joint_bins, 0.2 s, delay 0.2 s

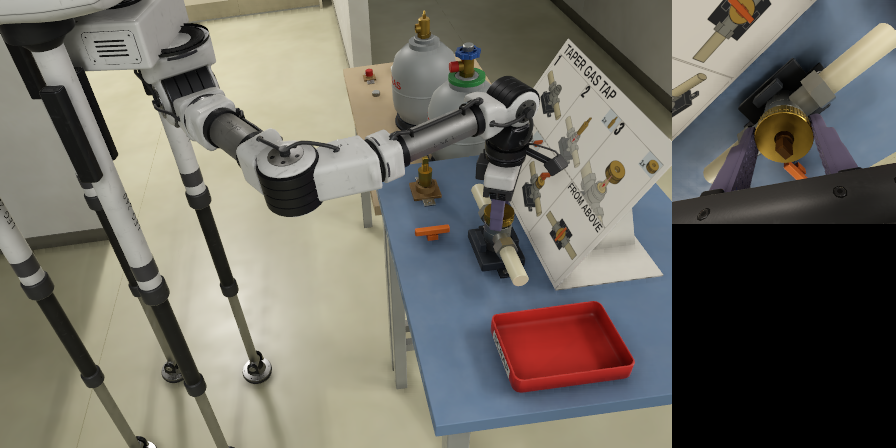R joints 53 89 -86 85 88 -94 -132, 810 -104 94, 0 0 -100, -27 -96 0, 52. Torso joints 635. Base. Camera 683 -939 784, -16 75 -64, 99 12 -10

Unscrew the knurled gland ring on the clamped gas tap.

128 127 129 128 127 127 109 147 128 128 128 128
